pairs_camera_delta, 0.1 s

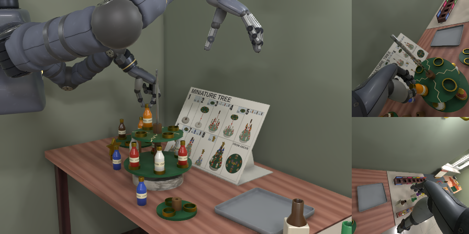R 137 -172 1083, 0 97 26, 100 3 -9, 96, tips 15 -12 123, 21 106 124, 4 106 125, -13 107 122, -28 104 102. L -101 -48 1570, 0 97 26, -99 3 -10, 10, tips 15 -33 124, 24 -57 125, 6 -59 125, -10 -40 64, -21 -39 59. Base. Camera 1409, 0 -97 -26

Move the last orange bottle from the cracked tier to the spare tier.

R: thumb thumb_x=+0 thumb_y=+0 thumb_z=+0 | L: position x=+0 y=+0 z=+0 grip=-10 thumb thumb_x=+1 thumb_y=-9 thumb_z=-3 index index_x=-1 index_y=+5 index_z=-2 middle middle_x=+0 middle_y=+4 middle_z=-2 ring ring_x=+0 ring_y=+0 ring_z=-3 little little_x=+1 little_y=-1 little_z=-2
